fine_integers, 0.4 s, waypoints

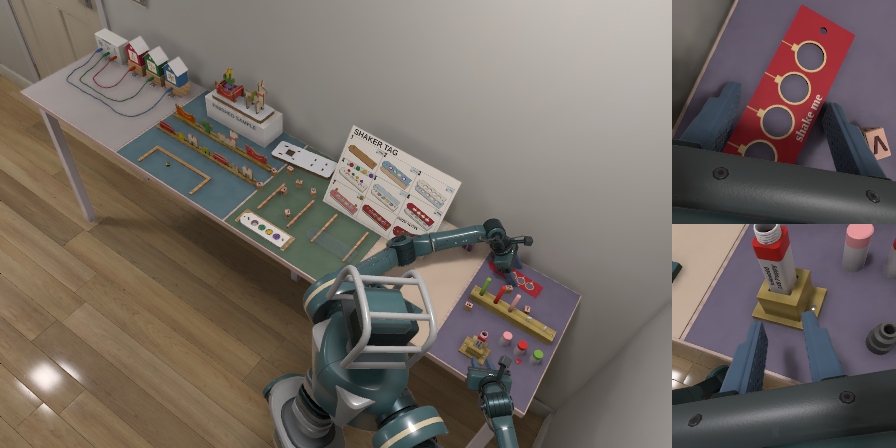R 377 -92 75, 43 70 -57, 85 -53 0, 30. L 705 143 16, 40 -46 -79, -75 -66 0, 69. Base. Camera -398 -494 1518, 32 54 -77, 90 -43 8
37744,-9210,7550,-21384,-11909,-11187,3009,70509,14316,1567,24986,-11354,8547,6920,0,0,0

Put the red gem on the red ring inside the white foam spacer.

37753,-9209,7543,-21383,-11908,-11184,3009,70594,14274,1564,24987,-11355,8553,6258,-4,7,0
